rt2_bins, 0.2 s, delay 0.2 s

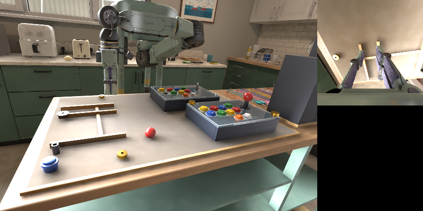R 579 -269 102, -1 0 -100, 98 -18 -1, 31. Base. Camera 1235 -357 305, -85 38 -38, 38 92 8

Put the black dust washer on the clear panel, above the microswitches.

0 134 86 121 128 128 123 189 128 128 128
